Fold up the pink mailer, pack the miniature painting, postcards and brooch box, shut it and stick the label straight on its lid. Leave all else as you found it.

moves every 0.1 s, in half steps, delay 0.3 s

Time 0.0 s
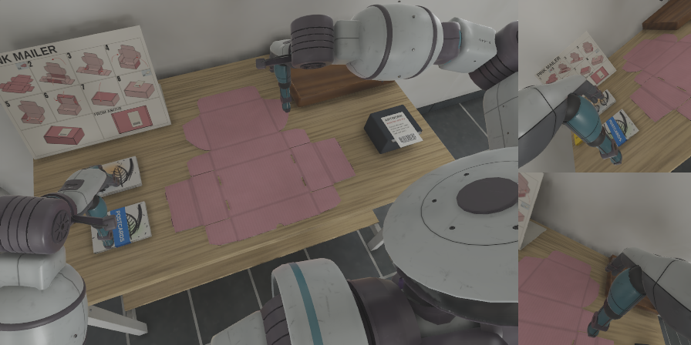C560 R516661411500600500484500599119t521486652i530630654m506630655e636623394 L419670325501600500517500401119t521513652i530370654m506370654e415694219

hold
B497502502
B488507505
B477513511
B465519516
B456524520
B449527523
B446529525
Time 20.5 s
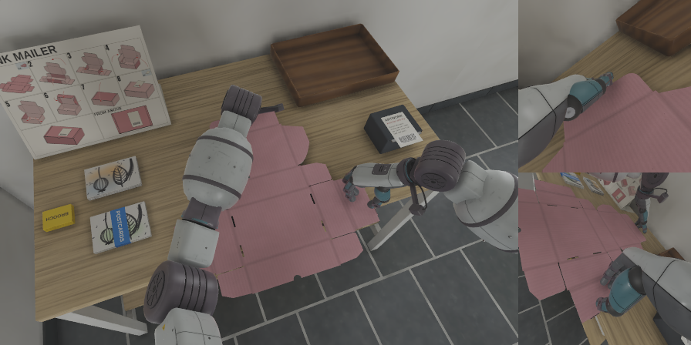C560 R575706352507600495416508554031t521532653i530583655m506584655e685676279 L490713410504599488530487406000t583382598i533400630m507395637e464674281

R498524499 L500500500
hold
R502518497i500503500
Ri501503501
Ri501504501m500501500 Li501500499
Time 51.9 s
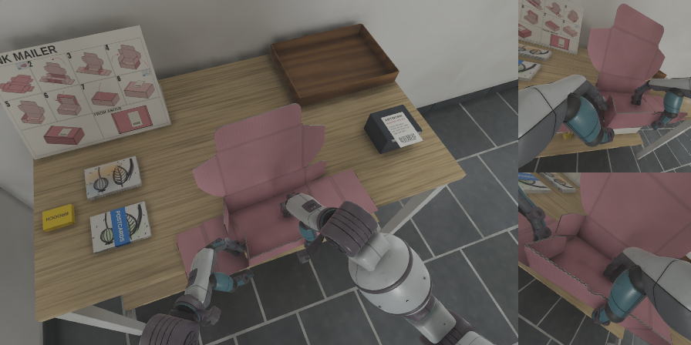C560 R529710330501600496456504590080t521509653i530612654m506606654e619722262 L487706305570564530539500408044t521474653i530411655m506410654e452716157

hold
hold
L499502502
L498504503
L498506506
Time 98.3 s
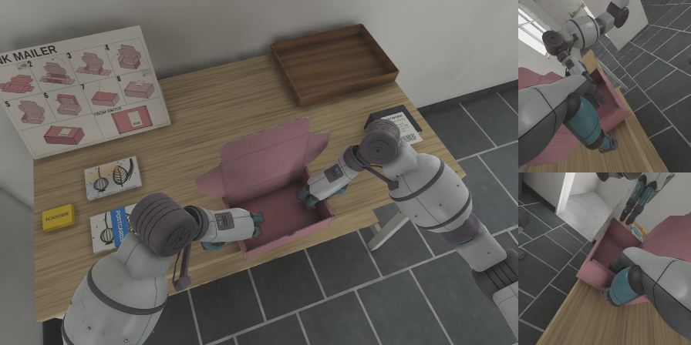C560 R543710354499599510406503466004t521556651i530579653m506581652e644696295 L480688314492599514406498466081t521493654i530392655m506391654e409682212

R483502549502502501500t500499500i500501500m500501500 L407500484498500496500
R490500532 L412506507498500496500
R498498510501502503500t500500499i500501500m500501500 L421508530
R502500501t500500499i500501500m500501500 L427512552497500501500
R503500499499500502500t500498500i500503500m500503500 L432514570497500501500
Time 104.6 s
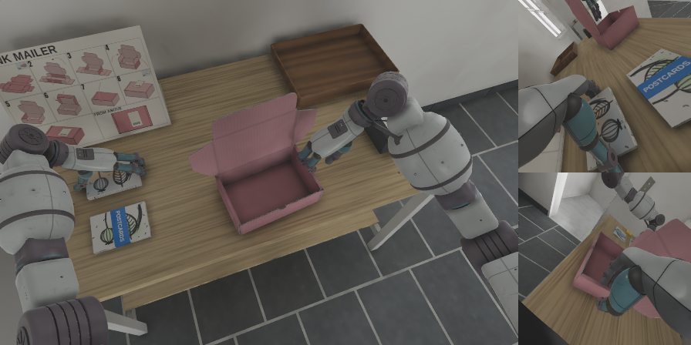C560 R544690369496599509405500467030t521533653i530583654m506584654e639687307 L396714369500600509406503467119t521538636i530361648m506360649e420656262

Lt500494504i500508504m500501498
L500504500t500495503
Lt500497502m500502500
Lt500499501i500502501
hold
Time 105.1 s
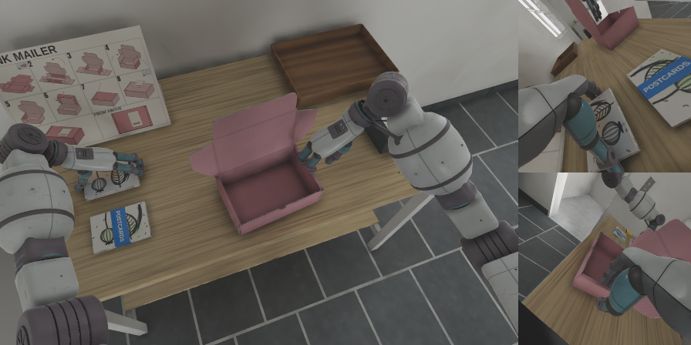C560 R543690369496599509405500467030t521533653i530583654m506584654e639687307 L396714369500600509406503467119t521534639i530363649m506363650e420656262

hold
Lt501499501i500504502m500503502
Lt500498501i500506502m500505502
L500498500t500498501
L500490500i500506502m500505502
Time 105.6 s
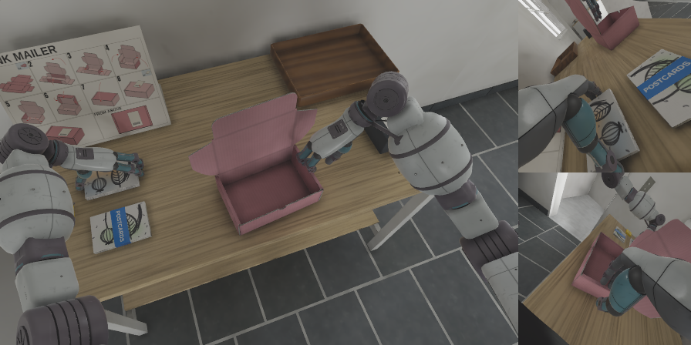C560 R543690369496599509405500467030t521533653i530583654m506584654e639687307 L396714369500600509406503467119t521531641i530363649m506363650e420656262

L498476499
L500458500i500504502m500502501
L500458500
L500478500
Lt499498501i500504502m500502501
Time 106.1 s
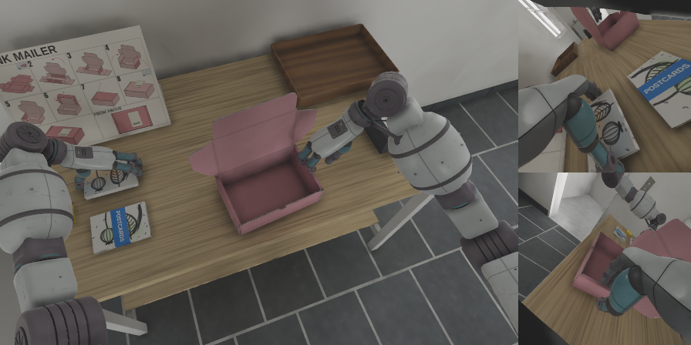C560 R543690369496599509405500467030t521533653i530583654m506584654e638687307 L396710369499600509406502467119t522530642i530366651m506367652e419655261

hold
Lt499498501i500505502m501502501
R505496503500494500500 L514496487m501503501e485514475
R512488508501486503500 L537486465500498500500
R519482511498482506500 L552482446
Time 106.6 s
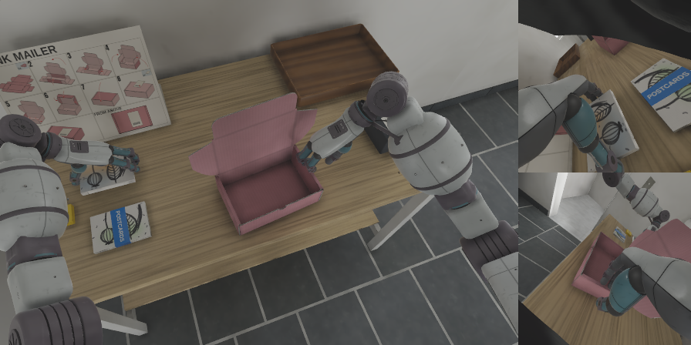C560 R543690369496599509405500467030t521533653i530583654m506584654e639687307 L396706369499600509406502467119t521529643i530367652m506367653e419654261

R538474519493490510500 L564478435503498499500
R557466527488500511500e528478505 L573476429503496499500
R551474521480510511500e540472506 L577474427
R533486508475516507500e532482500 L577474427501498498500t501497501i499505502m499502501
R520498499472520505500 L576476426501496498500
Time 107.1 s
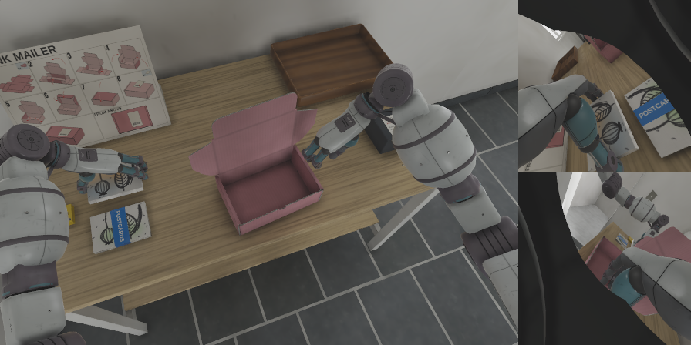C560 R549685372490599506409493459030t521533653i530583654m506584654e641683309 L408702357497599510406501465119t521529643i530368652m506369654e411668239

R514498497471520504500 L575476428
R517500497471522504500 L575476428501498496500
R518498498469522506500 L575474428501498496500
R517500497469522506500 L579476435501498498500
R517500497472522505500 L578478447500496500500
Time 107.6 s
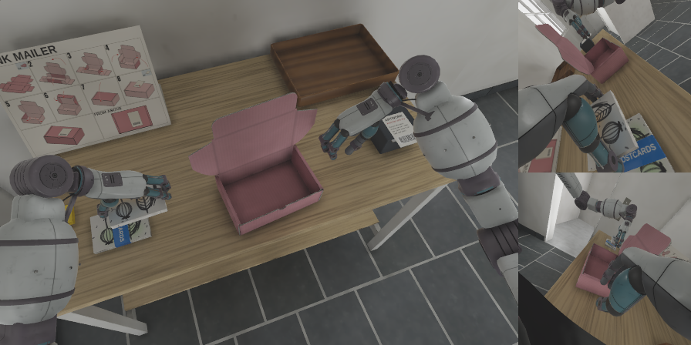C560 R557682373483597484405479477030t521533653i530583654m506584654e646682308 L428695338496599512407501462119t522527643i530369653m506370654e406675219

R517500497472520505500 L582484469t499497501i500504502m501502500
R517500497469520506500 L586488492499498497500
R518502498471522504500 L592496518
R518502498471522504500 L595498534501500498500
R518502495469520506500 L595498542
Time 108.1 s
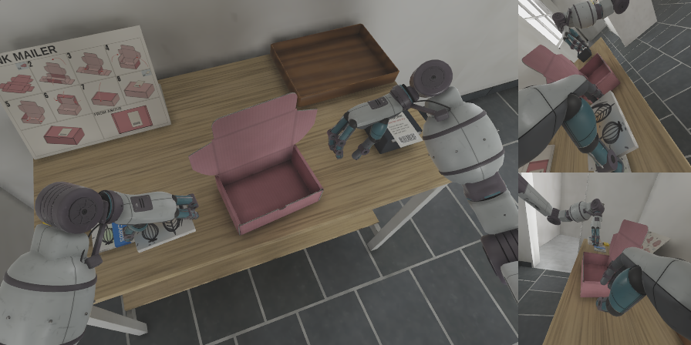C560 R561681371473588462404472503030t521533653i530583654m506584654e649685303 L450689326496599513409501459119t522527643i530369653m506370654e407679212

R518502495471520507500 L594498543
R516500494472522505500 L594498543501498498500
R516500494472520505500 L594500543
R512500496481514504500 L590502545
R506502499 L585504549
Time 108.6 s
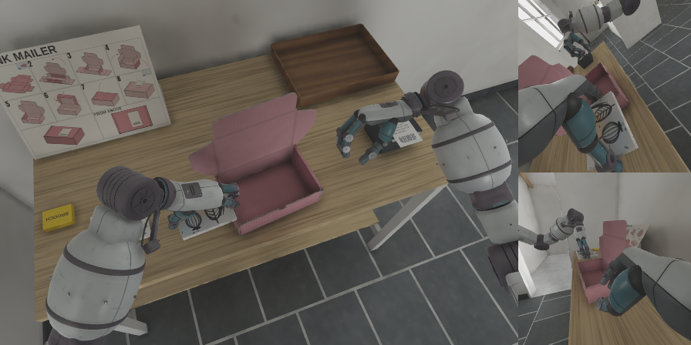C560 R565681369460574446409472530030t521533653i530583654m506584654e653689297 L475689336496599513409502459119t521527643i530370653m506371654e417684229

L577506554
L569508558
L567510558
L564510554
L542506534
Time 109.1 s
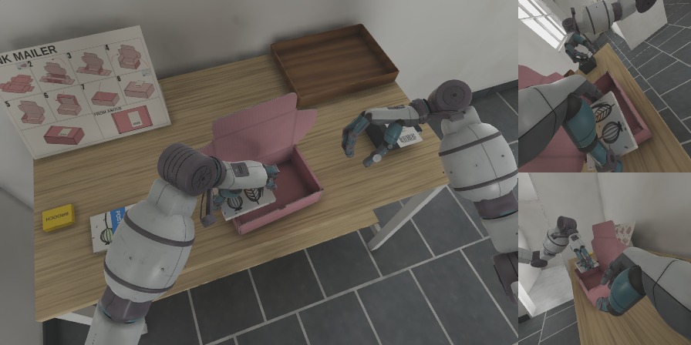C560 R567681369454566441412475541030t521533653i530583654m506584654e655690294 L498690349496599513409502458119t521527643i530370653m506371654e431686247

L514502512
hold
L497500498503498499500
hold
hold
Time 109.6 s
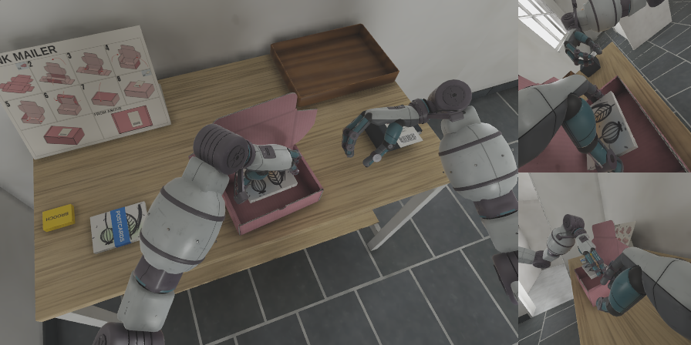C560 R567681369454566441412475541030t521533653i530583654m506584654e655690294 L509692359496599513409502458119t521526643i530370653m506371654e438686255

L499526504
L500552507
L500564507
L500560507
L501552506
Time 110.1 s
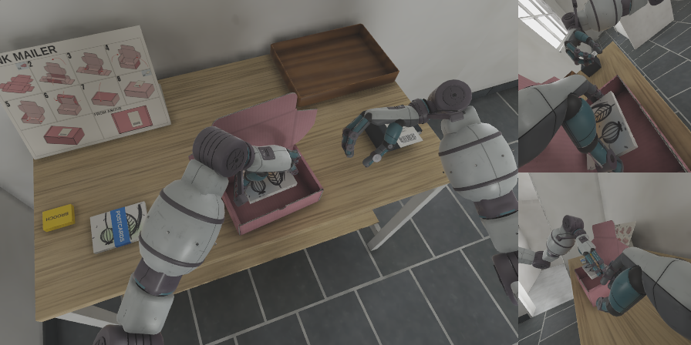C560 R567681369454567441412475541030t521533653i530583654m506584654e655690294 L509696359496599514409502458119t521526643i530370653m506371654e438688253

L499538504
L498530503
L498522503i500503501m499501500
L499512502t500499500i500501500m500501500
L500504500t500501500i500499500m500499500
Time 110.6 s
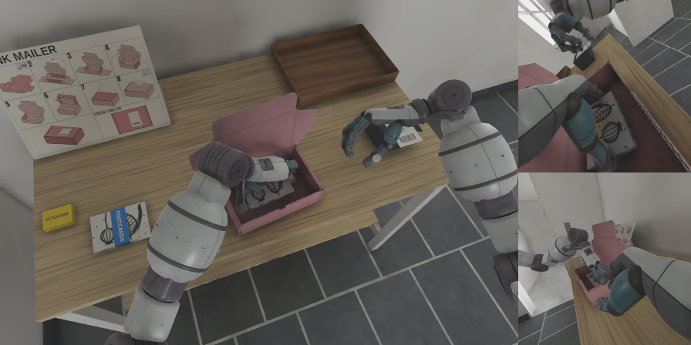C560 R567681369454567441412475541030t521533653i530583654m506584654e655690294 L509710361496599513409502458119t521526643i530370653m506371654e440692250

hold
Lt500502500i500499500m500498500
Lt499502499i500499499
Lt499504498i500497498m500496498
Lt500507495i500490494m500491495
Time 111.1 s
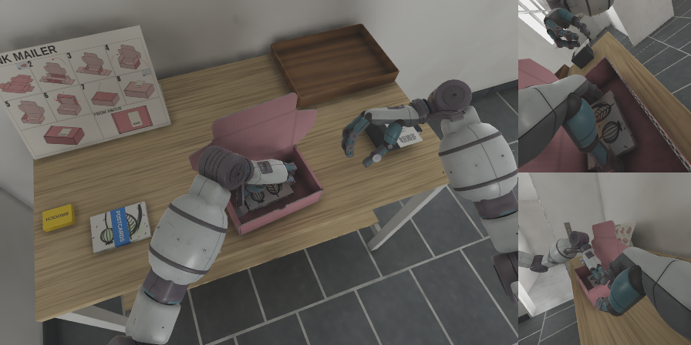C560 R567681369454567441412475541030t521533653i530583654m506584654e655690294 L509712361497599514410503458119t521528643i530368653m506370654e440693249

Lt501507493i500483488m500487492
Lt501505495i500481484m500487491
Li500490491
Lt500500501i500497497
Lm500498499
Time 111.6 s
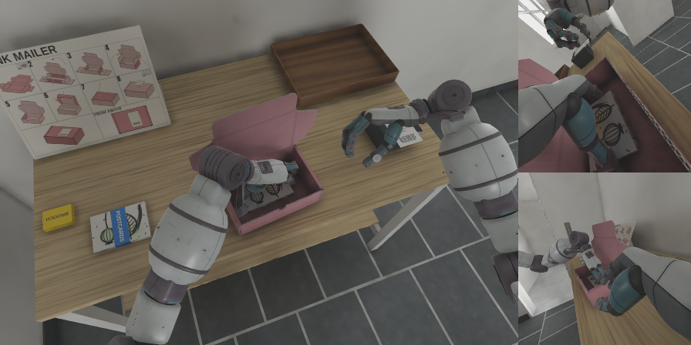C560 R567681369454567441412475541030t521533653i530583654m506584654e655690294 L509712361496599514410503458119t521537637i530358648m506359648e440693249

Lt500498503i500502502
Lt500499502
Lt500498502
Lt500497502
Lt500496502
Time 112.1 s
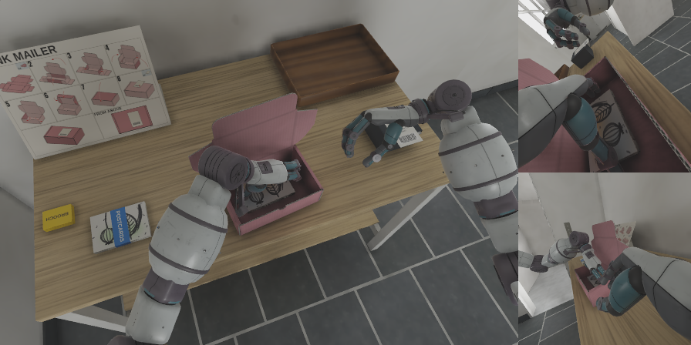C560 R567681369454567441412475541030t521533653i530583654m506584654e655690294 L509712361496599514409502458119t522536638i530352642m506353644e440693249

L500496500
L501484498
L502466497
L503444492
L504426491
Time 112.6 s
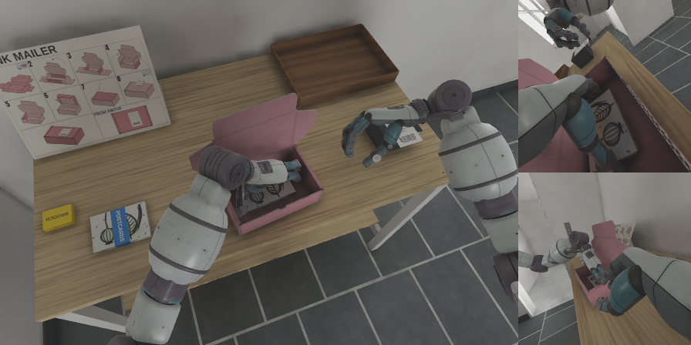C560 R567681369454567441412475541030t521533653i530583654m506584654e655690294 L509711361496599514409502458119t522532641i530353642m506353644e440692250

L505420489
L505424489
L503454492
L501484498
hold
